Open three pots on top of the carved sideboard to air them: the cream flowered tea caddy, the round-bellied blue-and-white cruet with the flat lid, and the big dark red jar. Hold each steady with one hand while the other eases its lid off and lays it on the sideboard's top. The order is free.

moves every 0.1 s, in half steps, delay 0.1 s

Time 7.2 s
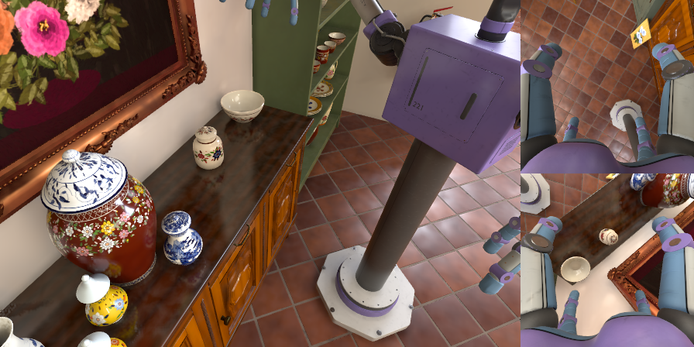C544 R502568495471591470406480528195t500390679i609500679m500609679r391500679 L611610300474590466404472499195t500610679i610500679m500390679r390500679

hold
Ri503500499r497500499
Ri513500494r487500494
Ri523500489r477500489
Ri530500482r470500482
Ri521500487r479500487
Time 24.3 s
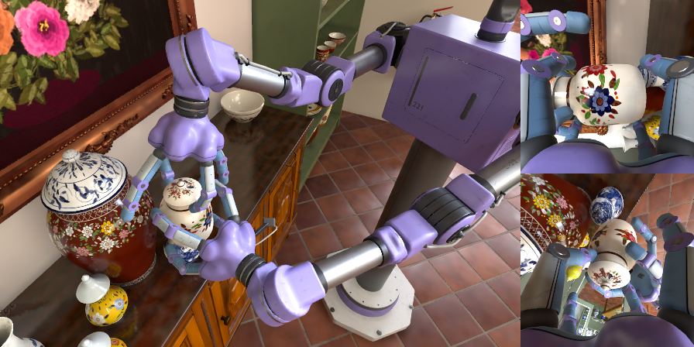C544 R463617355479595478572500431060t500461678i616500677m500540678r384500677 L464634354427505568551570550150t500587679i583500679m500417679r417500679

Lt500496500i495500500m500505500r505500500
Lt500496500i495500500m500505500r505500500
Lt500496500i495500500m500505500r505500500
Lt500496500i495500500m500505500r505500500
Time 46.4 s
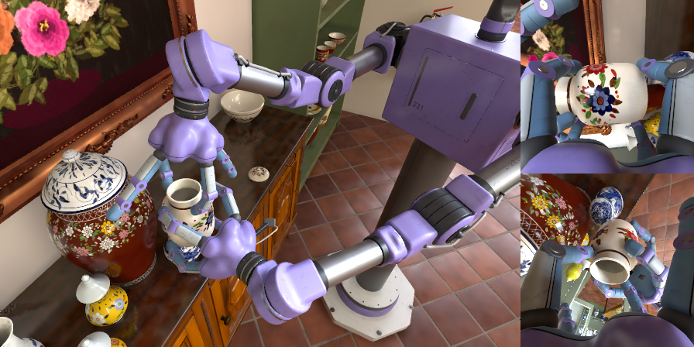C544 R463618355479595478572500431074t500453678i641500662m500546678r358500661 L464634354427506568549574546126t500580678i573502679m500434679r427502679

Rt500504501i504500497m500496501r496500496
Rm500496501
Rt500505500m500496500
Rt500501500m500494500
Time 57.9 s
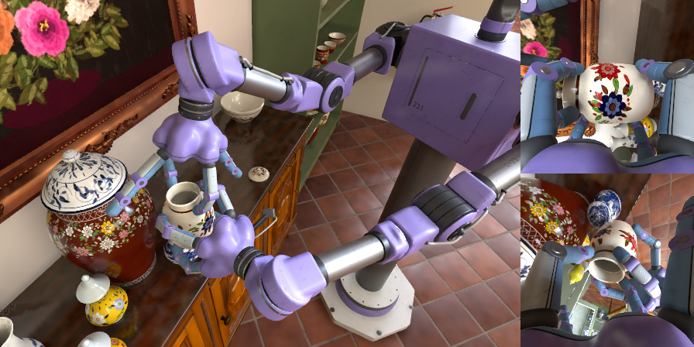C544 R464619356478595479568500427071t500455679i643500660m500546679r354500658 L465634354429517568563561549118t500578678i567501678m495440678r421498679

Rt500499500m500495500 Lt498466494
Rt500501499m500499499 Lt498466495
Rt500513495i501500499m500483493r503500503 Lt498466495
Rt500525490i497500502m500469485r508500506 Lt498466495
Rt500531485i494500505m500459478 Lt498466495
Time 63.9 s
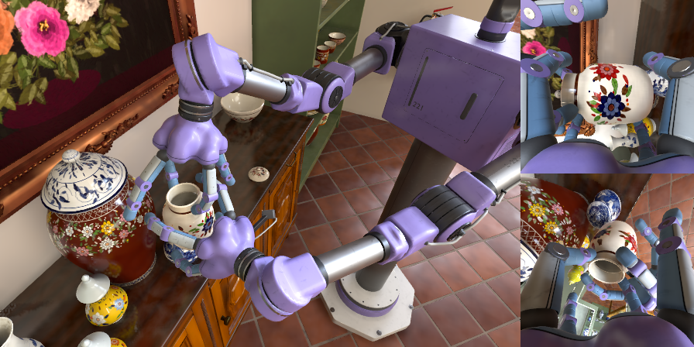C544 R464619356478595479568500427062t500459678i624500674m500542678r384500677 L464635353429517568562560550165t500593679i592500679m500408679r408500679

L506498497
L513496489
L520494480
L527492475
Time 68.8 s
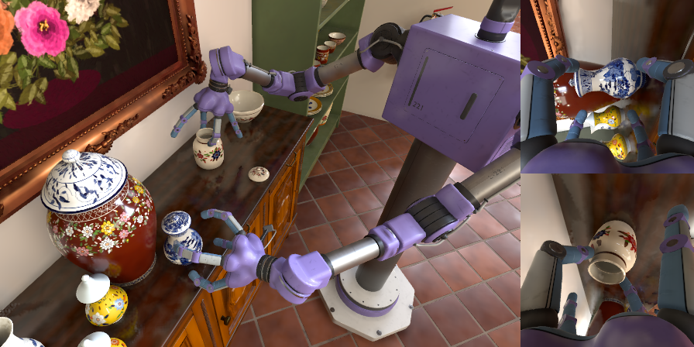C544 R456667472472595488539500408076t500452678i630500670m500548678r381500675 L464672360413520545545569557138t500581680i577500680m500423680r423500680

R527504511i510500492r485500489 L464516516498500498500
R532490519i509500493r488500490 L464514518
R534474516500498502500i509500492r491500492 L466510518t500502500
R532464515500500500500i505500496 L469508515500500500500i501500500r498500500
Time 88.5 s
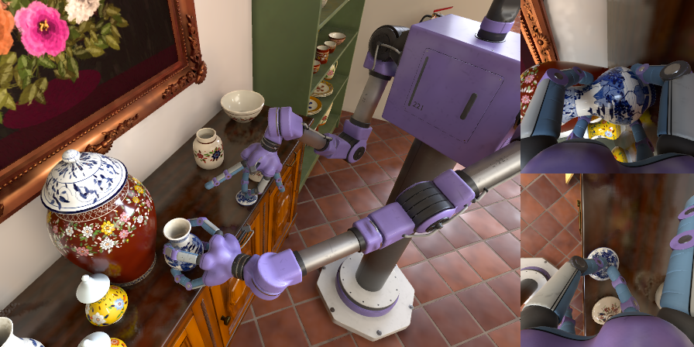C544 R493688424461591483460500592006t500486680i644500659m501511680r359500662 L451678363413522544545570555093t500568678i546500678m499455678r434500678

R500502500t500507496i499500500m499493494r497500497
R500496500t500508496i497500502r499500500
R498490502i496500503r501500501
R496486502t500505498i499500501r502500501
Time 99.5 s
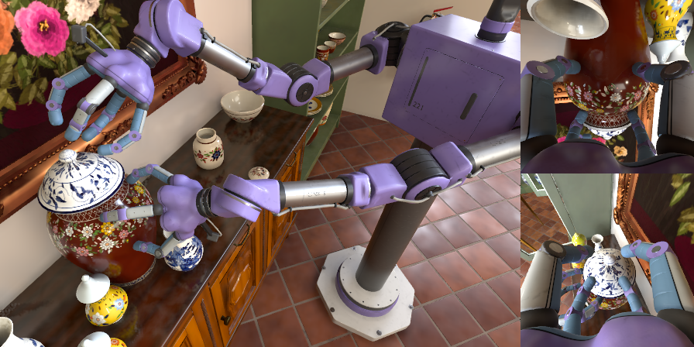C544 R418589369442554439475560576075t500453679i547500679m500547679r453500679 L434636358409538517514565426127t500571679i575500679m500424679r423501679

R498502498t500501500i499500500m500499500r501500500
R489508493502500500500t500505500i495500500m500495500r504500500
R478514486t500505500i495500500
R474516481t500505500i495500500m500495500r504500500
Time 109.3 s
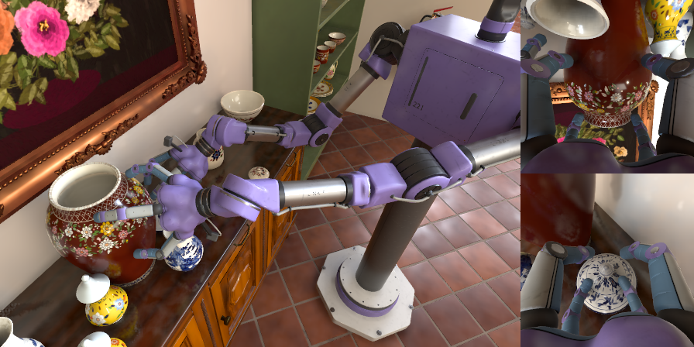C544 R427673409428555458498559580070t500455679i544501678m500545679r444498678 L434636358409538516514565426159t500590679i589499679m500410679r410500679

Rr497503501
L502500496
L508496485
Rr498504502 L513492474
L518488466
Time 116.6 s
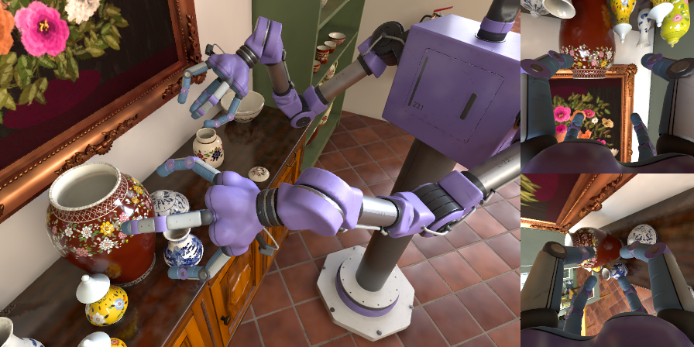C544 R461613428430556456565575493070t500455679i545500679m500545679r455500679 L464610333409538516514565426159t500590679i589499679m500410679r410500679

R513484509541468528500
R513486509541468526500
R513484509541468526500
R513484509543470525500
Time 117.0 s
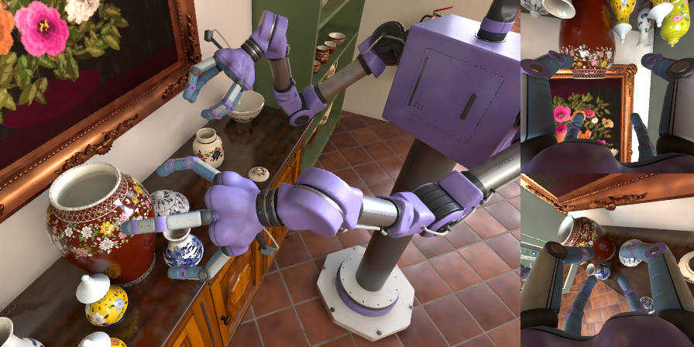C544 R464609430429556456546583531070t500455679i545500679m500545679r455500679 L464610333409538516514565426159t500590679i589499679m500410679r410500679

R513484509541470528500
R513484509541470526500
R513484511539470524500
R511486507535474522500
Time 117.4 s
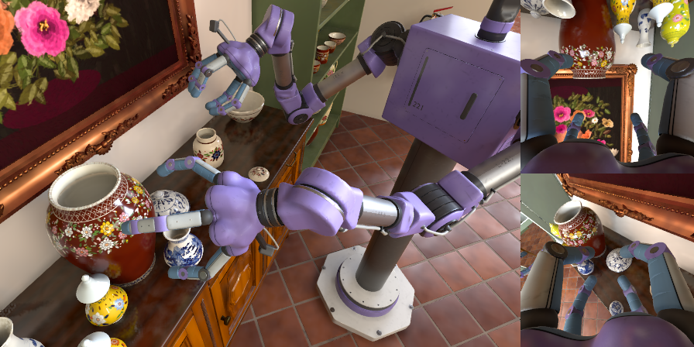C544 R467605432428555457516573567070t500455679i545500679m500545679r455500679 L464610333409538516514565426159t500590679i589499679m500410679r410500679

R509490505530478519500
R506492503524484514500
R504494504515488510500
R502498502509494505500
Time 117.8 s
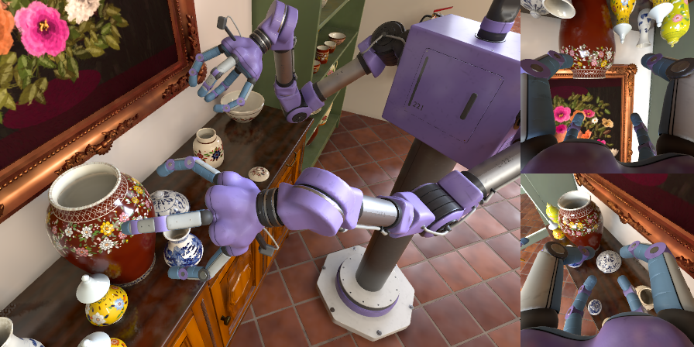C544 R468604433427554458500561579070t500455679i545500679m500545679r455500679 L464610333409538516514565426159t500590679i589499679m500410679r410500679

hold
hold
hold
hold
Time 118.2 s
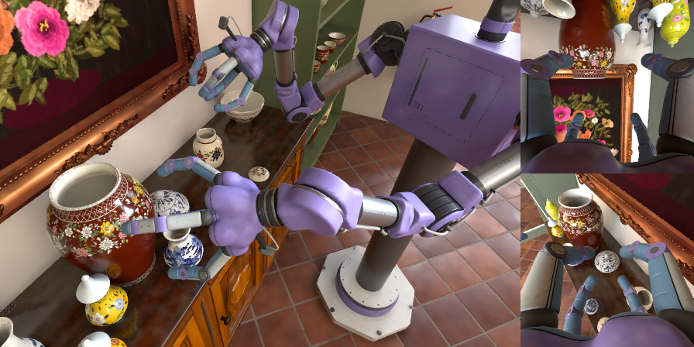C544 R468604434427554458498559581070t500455679i545500679m500545679r455500679 L464610333409538516514565426159t500590679i589499679m500410679r410500679

hold
hold
hold
hold
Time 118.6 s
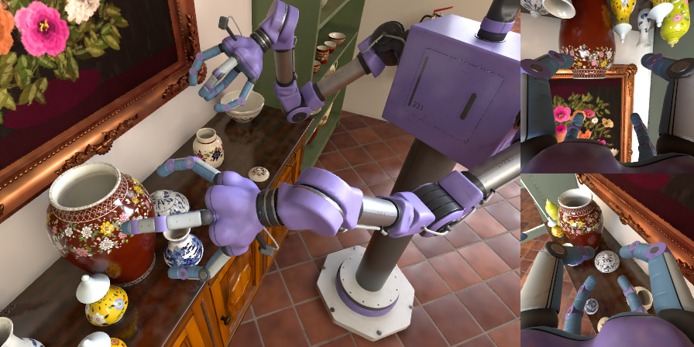C544 R468604434427554458498559581070t500455679i545500679m500545679r455500679 L464610333409538516514565426159t500590679i589499679m500410679r410500679

hold
hold
hold
hold
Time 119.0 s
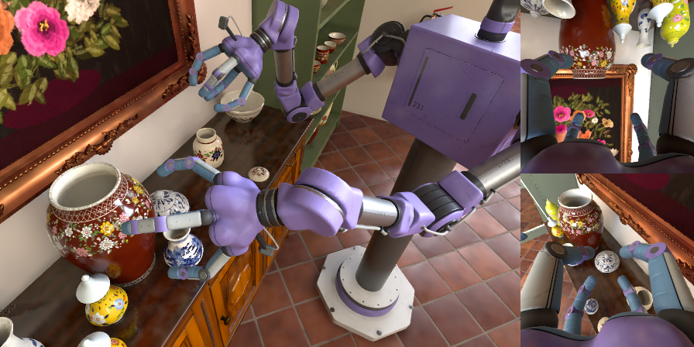C544 R468604434427555458498559581070t500455679i545500679m500545679r455500679 L464610333409538516514565426159t500590679i589499679m500410679r410500679

done
